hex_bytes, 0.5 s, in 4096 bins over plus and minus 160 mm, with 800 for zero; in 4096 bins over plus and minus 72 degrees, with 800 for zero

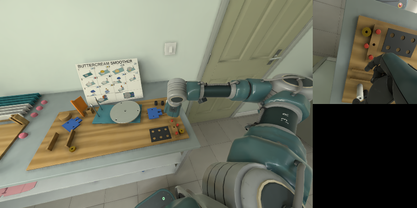R 109 434 401, 19 54 82, -15 84 -51, 45, tips 16 6 121, 16 90 126, 6 44 74, -10 40 66, -21 39 60. Base. Head -29 46. Camera 550, 0 72 69, 100 0 0

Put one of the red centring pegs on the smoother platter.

7EF9498266298868E0D328128D97748136EB725800800800800800800800800800800800800800800
